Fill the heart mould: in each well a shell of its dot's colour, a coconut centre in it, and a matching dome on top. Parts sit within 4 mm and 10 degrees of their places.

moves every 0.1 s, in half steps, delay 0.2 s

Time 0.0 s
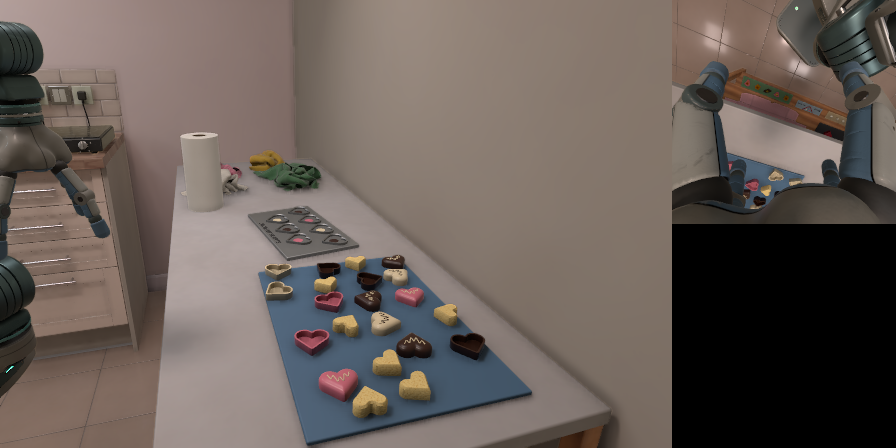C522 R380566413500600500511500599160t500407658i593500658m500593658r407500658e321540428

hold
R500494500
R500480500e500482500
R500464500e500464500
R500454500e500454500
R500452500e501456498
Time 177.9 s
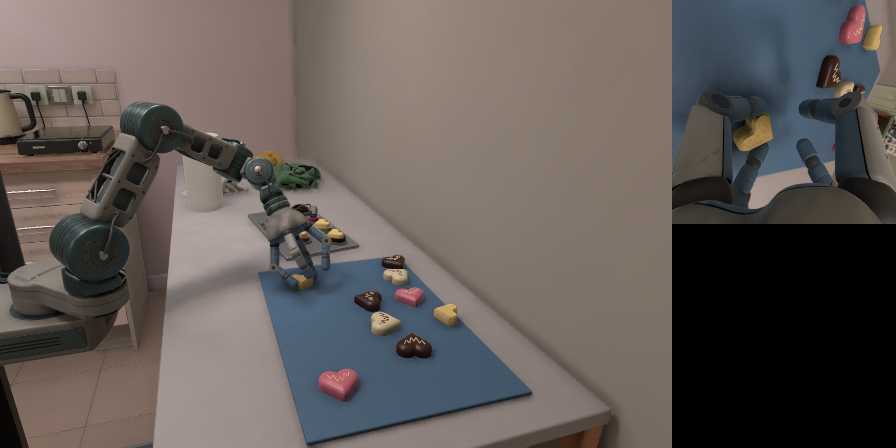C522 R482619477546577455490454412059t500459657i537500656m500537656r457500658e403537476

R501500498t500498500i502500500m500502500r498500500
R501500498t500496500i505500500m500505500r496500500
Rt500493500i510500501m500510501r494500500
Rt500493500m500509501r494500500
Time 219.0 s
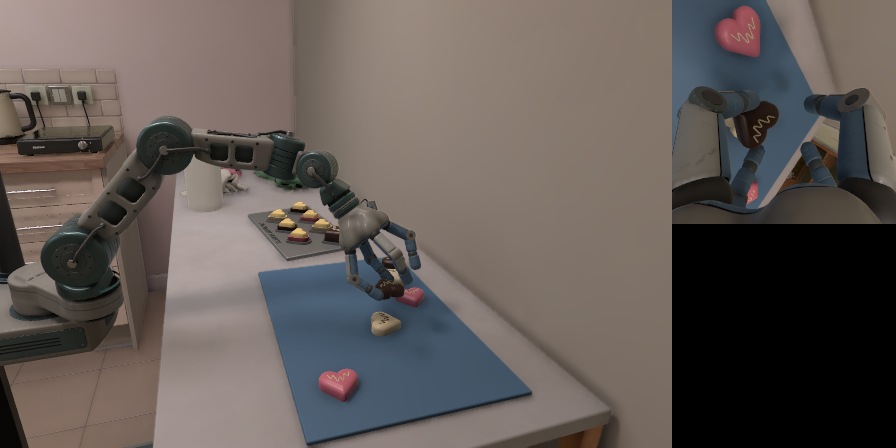C522 R526603442560576473520453414078t500448658i545500657m500545657r449500657e418541453

R454502616502454501500
R454500616502456501500
R453500617502456501500
R451500616502454501500
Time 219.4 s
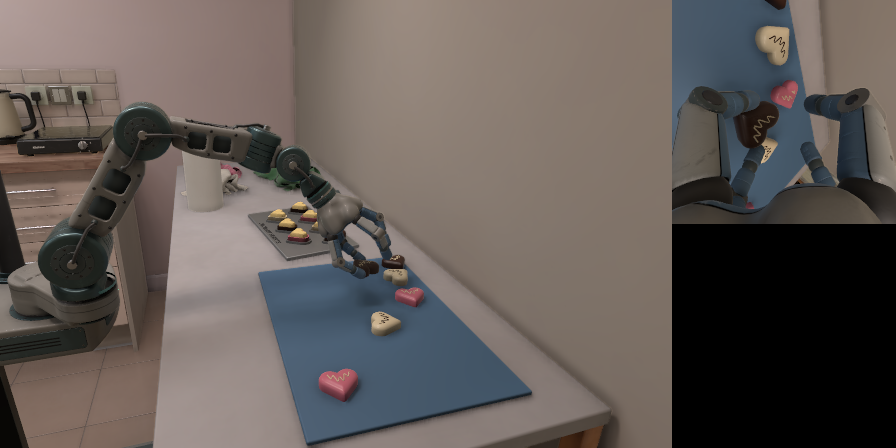C522 R516603470565576496550454427078t500448658i545500657m500545657r449500657e408535454

R453500615502454501500e482496503
R453502615502456501500e489502507
R453500615502456501500
R450500615500454500500
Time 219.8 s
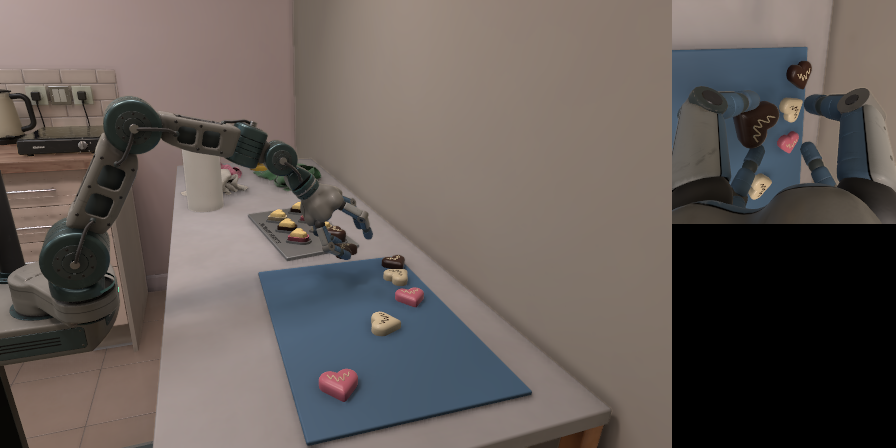C522 R506603495562576517571454447078t500448658i545500657m500545657r449500657e402533455

R450500615500454500500
R451500613502456501500
R451500613500456503500
R448500614499456502500
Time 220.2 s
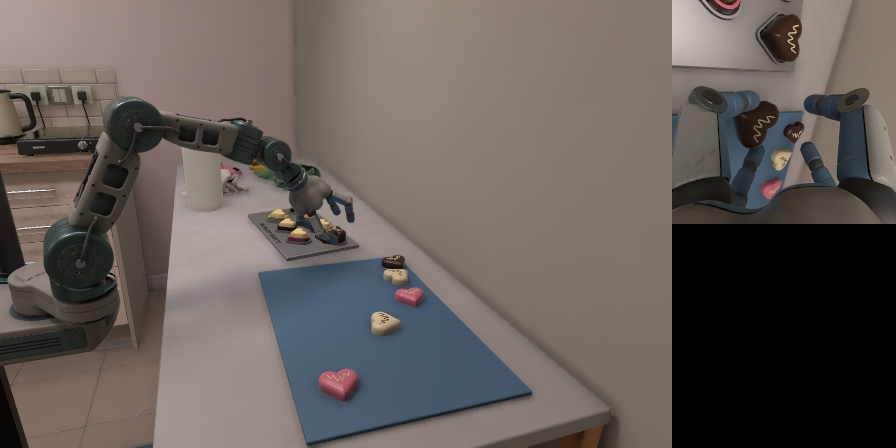C522 R495603519554576536584454472078t500448658i545500657m500545657r449500657e401533459

R448500614500456500500
R448500614502454501500
R448502611502454501500
R451504608502458501500e528528545
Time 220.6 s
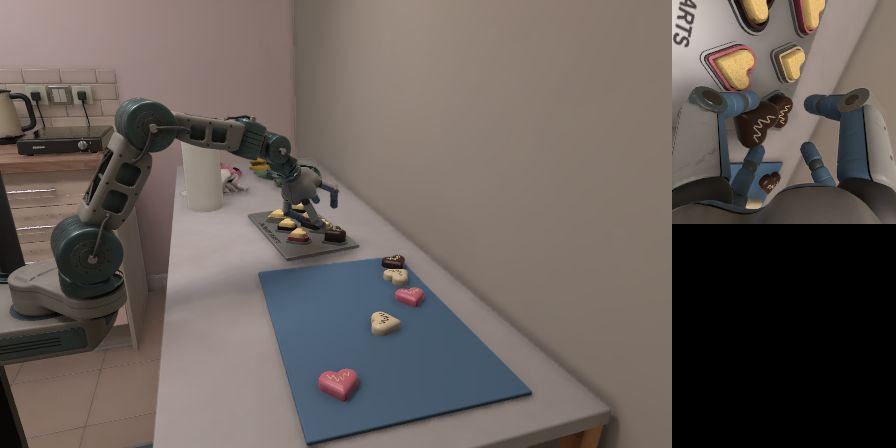C522 R485603541541577549589454497078t500448658i545500657m500545657r449500657e404534466

R454508597500462500500
R464516574501468498500
R476526550503478500500
R488524527502490501500
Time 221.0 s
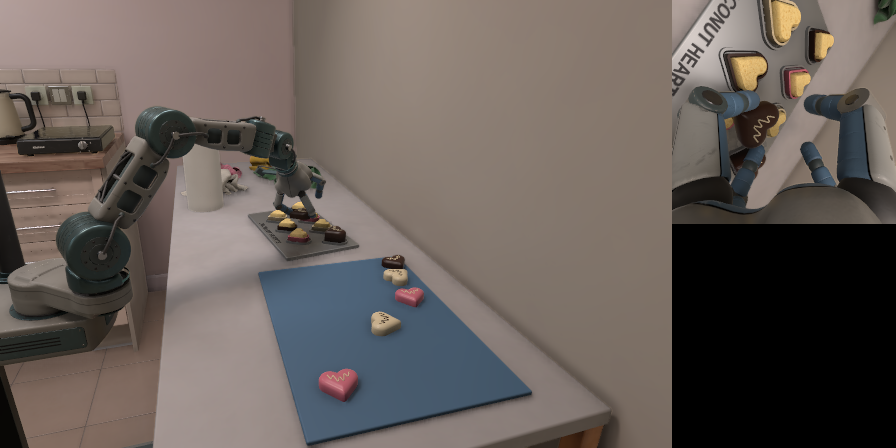C522 R473604565522577559585455527078t500448658i545500657m500545657r449500657e410539476

hold
R499502502
hold
hold
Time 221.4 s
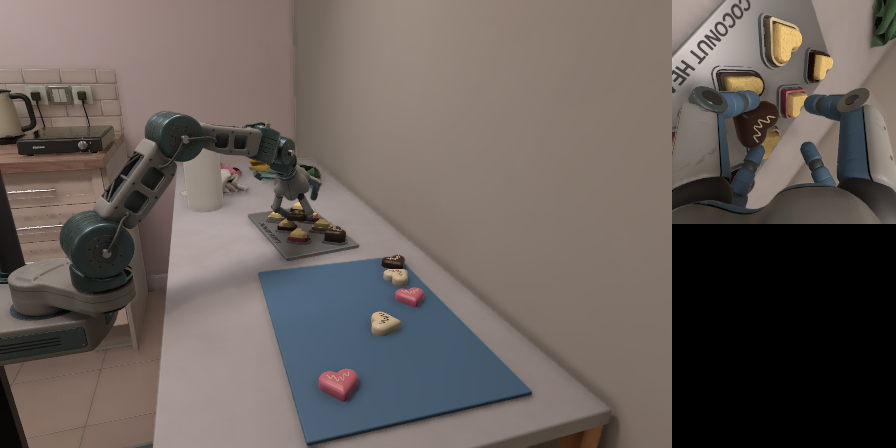C522 R471608571518577561583455532078t500448658i545500657m500545657r449500657e412542480

R489502504
R478504508501498498500
R470506511
R471508509
R475512508
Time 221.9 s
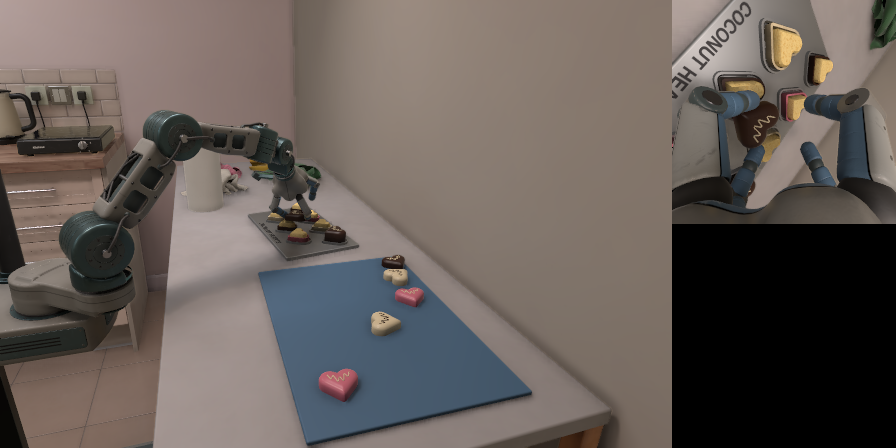C522 R469609571518577562583455533078t500448658i545500657m500545657r449500657e411541480

R485514506
R493514502
R499514502
R500514500
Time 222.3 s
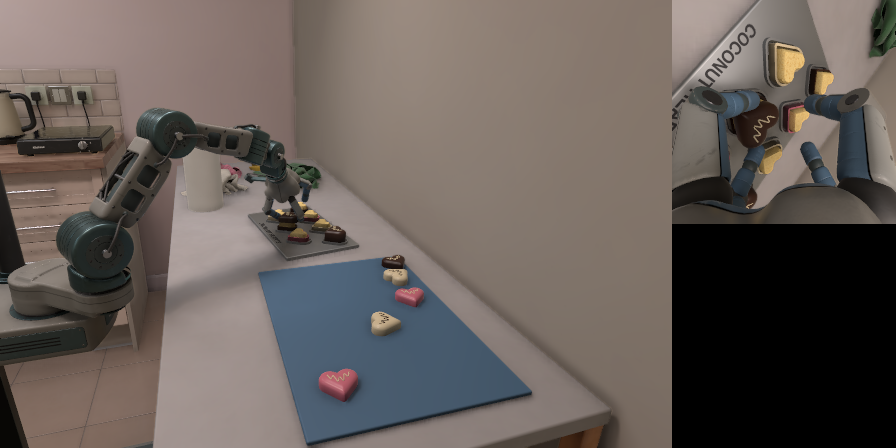C522 R464611573518576562583454533078t500448658i545500657m500545657r449500657e408540480

R500512500
R500508500
hold
hold
